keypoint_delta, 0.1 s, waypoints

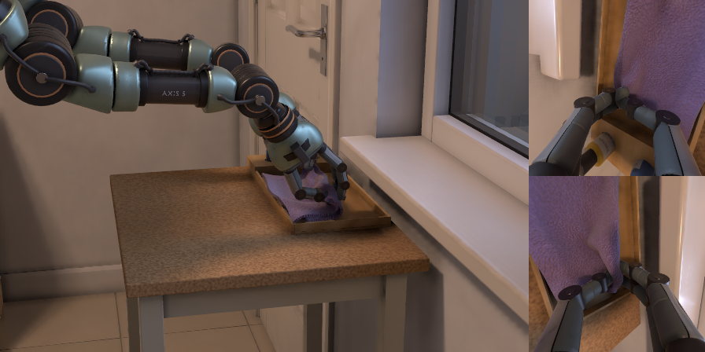R 110 462 1385, 55 79 27, 80 -59 12, 1, tips 0 -10 145, 12 7 148, -12 9 148. L 82 461 1561, 62 78 -6, -77 59 -22, 0, tips 0 7 139, 12 8 142, -12 -6 142. Base. Camera 510, 0 30 95, 100 0 0

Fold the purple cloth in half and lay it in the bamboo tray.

R509514511522490486514494486t500527484i500477487m500477488 L511514492511493525509491523t500491495i500509493m500506497 B500500500
